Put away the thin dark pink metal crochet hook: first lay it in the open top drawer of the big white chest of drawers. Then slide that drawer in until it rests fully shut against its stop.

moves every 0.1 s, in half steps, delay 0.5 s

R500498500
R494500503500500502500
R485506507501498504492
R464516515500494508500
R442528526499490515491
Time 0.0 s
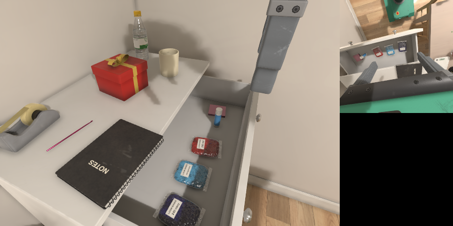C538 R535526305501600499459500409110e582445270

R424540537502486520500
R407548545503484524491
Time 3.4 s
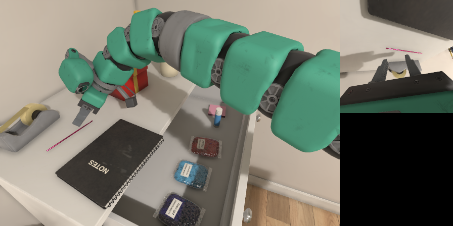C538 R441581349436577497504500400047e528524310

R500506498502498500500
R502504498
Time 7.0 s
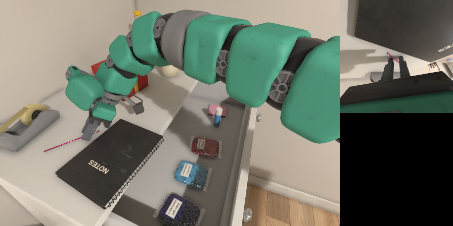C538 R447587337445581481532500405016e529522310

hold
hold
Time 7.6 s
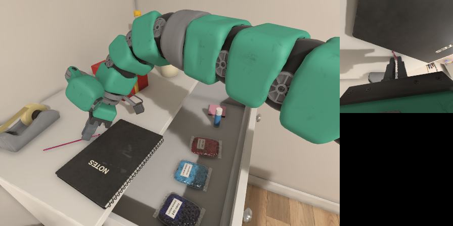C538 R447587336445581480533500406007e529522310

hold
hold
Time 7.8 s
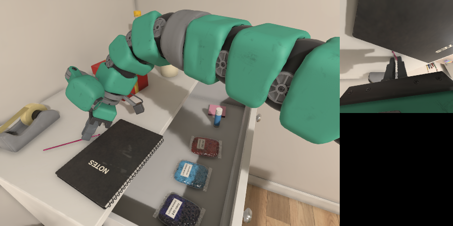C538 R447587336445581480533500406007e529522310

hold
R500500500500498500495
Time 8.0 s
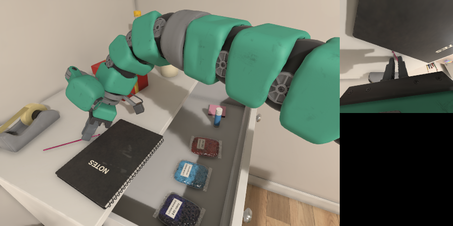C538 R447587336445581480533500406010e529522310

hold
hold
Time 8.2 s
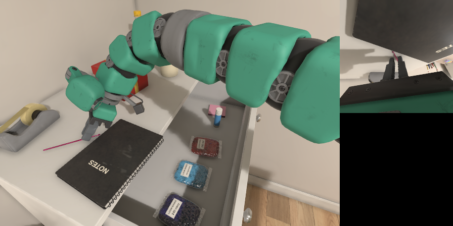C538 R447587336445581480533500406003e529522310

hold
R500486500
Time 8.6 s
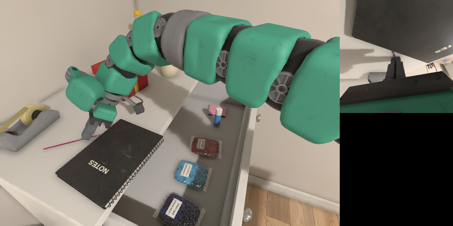C538 R447587336445581480534500406002e529522310

R529426504
R557444509e541438500
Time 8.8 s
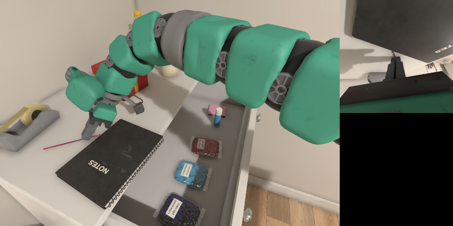C538 R447587336445581480534500406002e529522310

R581470517502500500500e556434503
R597490518
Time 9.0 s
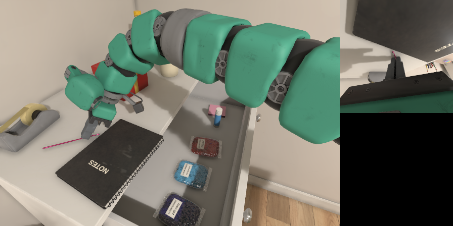C538 R447584336445581480534500406002e529521310

R612496521502498498500
R623500523
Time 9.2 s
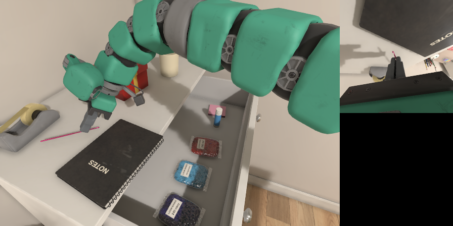C538 R450577337444581480534500406002e532514310

R629502524502498498500
R629502524
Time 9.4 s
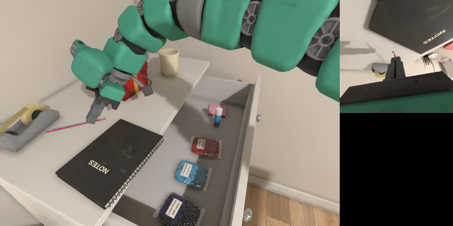C538 R458573338444580481534501406002e538506310

R627502526502498498500
R629506524
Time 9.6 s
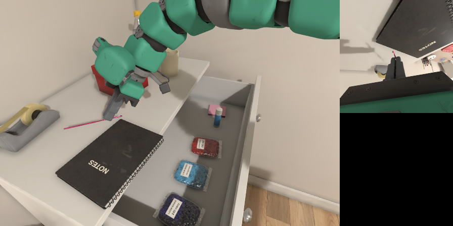C538 R470573340443580482534502406002e548500311

R629508524500498498500
R623510525
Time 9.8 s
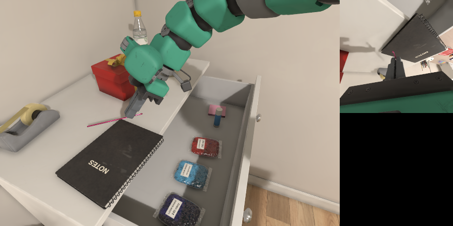C538 R484574343443581482534503406002e559495314

R611514523
R589512517
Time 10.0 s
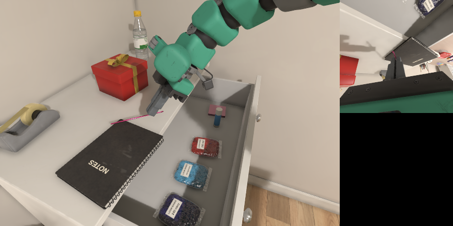C538 R497575345443581483535504406002e570492316

R562508512
R536504509
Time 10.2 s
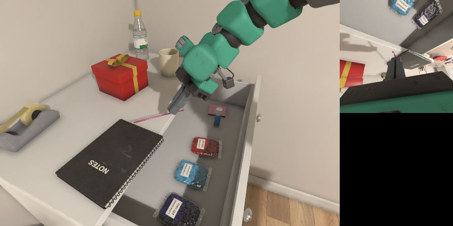C538 R511575347443581483535505406002e582491318

R515500505
hold
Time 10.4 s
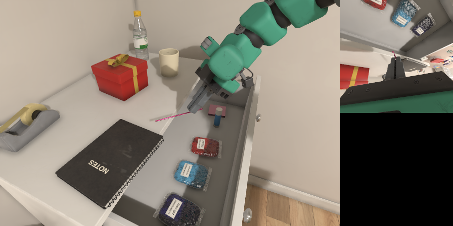C538 R523577350443581483535505407002e592491320

hold
R502498500
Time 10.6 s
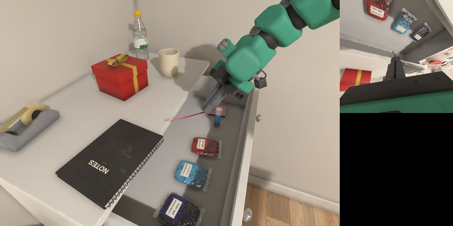C538 R530578351444581482535504407002e597491321

hold
hold
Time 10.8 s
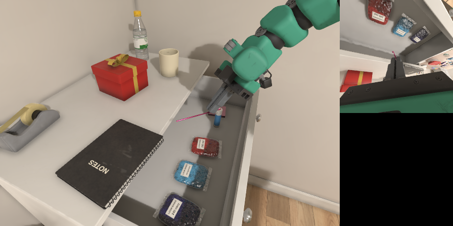C538 R532579351444581482535504407002e598492322

R500508500
R500522500502500502500
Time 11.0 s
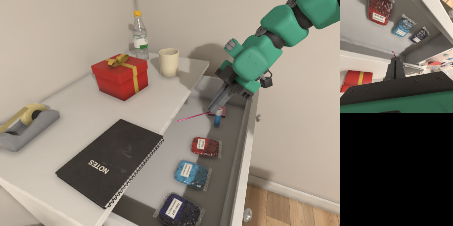C538 R532578352444581482535504407002e598492322

R498546500504500501500
R494568503505500503500
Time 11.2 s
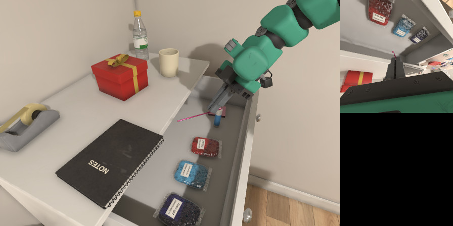C538 R532579352444581482535504407002e598492322

R483584509507500503500
R472588514506500501500
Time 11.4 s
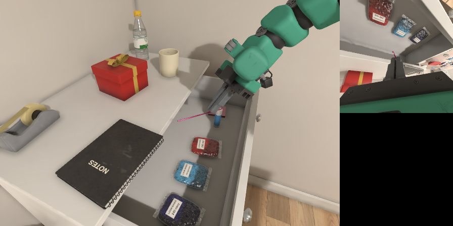C538 R532579352444581482536504407002e598492322

R459584518506502501500
R448574524507502503500
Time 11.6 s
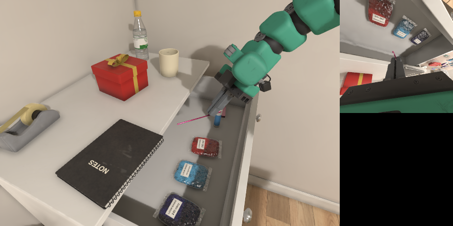C538 R532584351444581483536505407002e598495323

R449568520507502503500
R453564521506502501500
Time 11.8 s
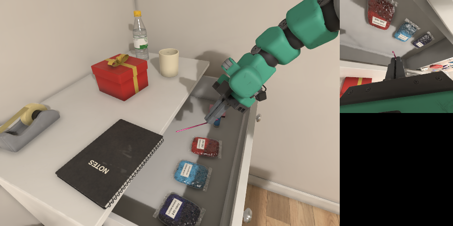C538 R530594352443580484536507407002e596502325

R460562516506502501500
R468560514
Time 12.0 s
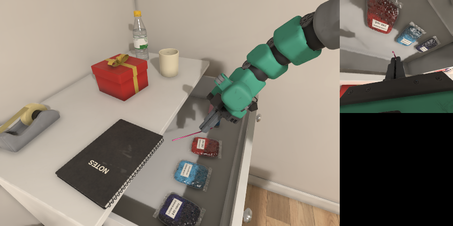C538 R527601354442580485536508407002e593507326

R473550509504500501500
R473542509
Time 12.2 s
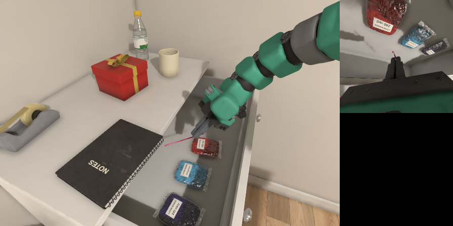C538 R520611357442580486536511407002e583518327

R475526509
R481520506
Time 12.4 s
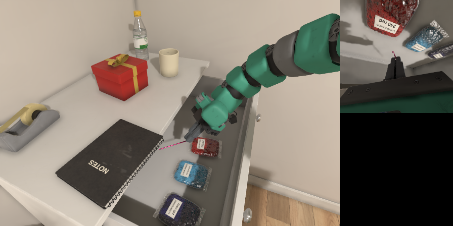C538 R515619359442580488536512407002e576525327

R489510504
R496500503
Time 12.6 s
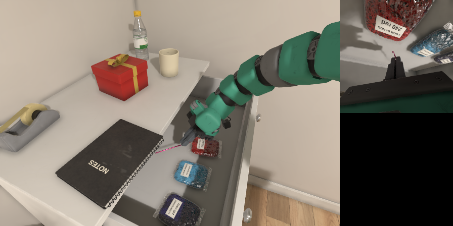C538 R512625360442580489536513408002e571532327

hold
hold
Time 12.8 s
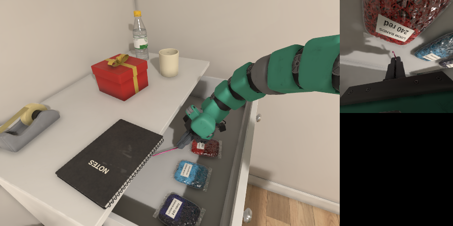C538 R510628362442580489536513408002e568536327

hold
R502502500
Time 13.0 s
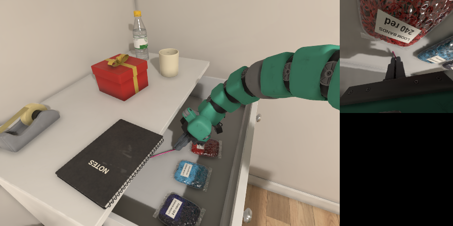C538 R508630362442580489536514408002e566538327

R500506500
R500508500
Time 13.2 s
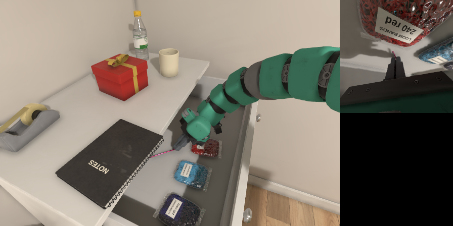C538 R508630362441580489536514408002e566538327

R502508500
R502510500
R502496500
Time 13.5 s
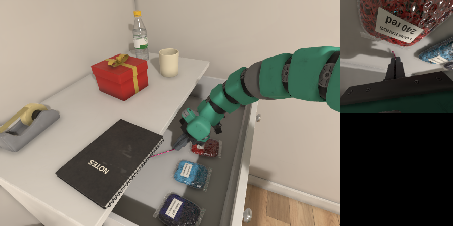C538 R508630362441580489536514408002e566538327

hold
hold
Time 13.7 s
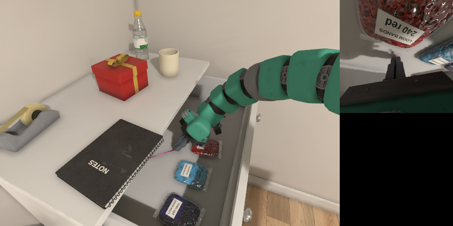C538 R508631362441580489536514408002e566539327

hold
hold
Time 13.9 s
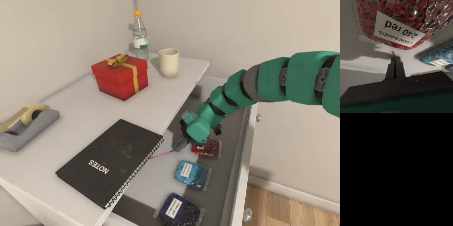C538 R508632362441580489536514408002e566540327

hold
R502496500500500500512
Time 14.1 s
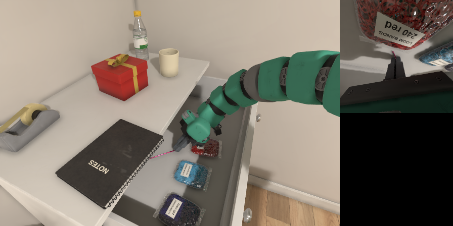C538 R508631362441580489536514408002e566539327

R502494500
hold
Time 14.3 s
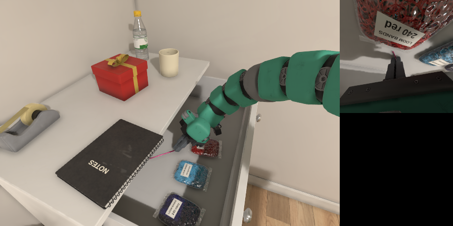C538 R508632362441580489536514408002e566539327

hold
hold
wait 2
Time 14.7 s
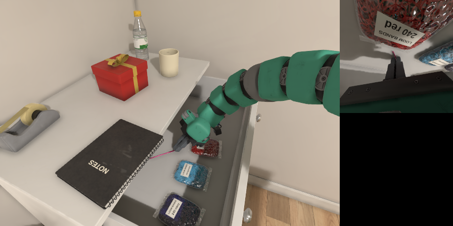C538 R508631362441580489536514408014e566539327

R506488497
R513478493
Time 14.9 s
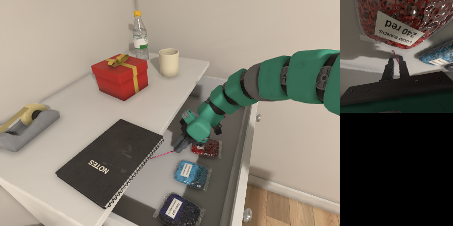C538 R508631362441580489536514408014e566539327

R522460490498502502500
R529444484
R537422481496500499500
R539404482495498497500
R543396481493498497500
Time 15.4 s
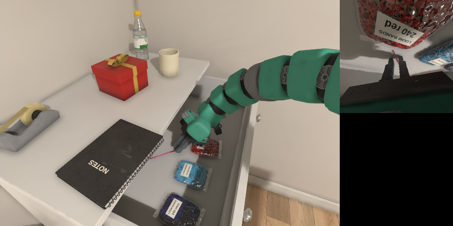C538 R509630362441580490536514408014e568536327

R547390481491500498496
R554388475489498498500
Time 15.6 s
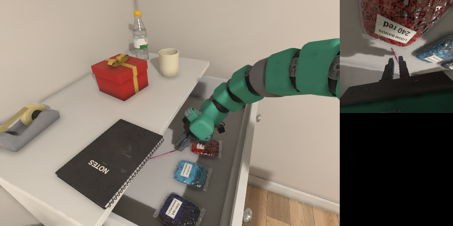C538 R512625361441580490534514407014e573530326

R562394474493498497494
R580416472499500496500
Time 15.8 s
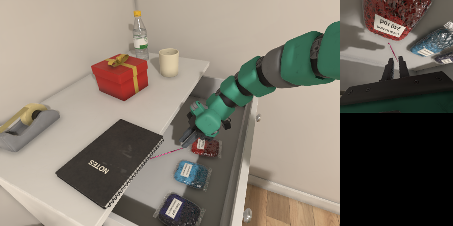C538 R515619359441580490534514407014e576526326

R598438469507502493500
R611468474517506491500
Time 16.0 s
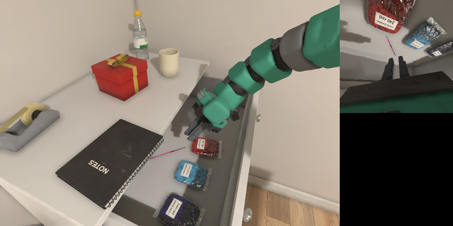C538 R520605357442580488535511407014e587511325

R617492475524508489494e616468449
R620504477528508488500e618486444
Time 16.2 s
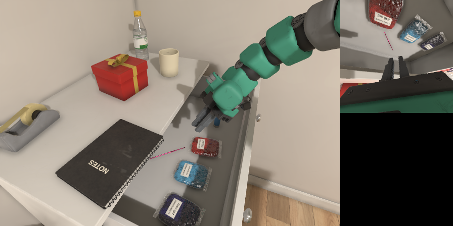C538 R526593354442581486535509407014e596501323

R614506478528506488500e603488443
R596526481523504491500e572498462
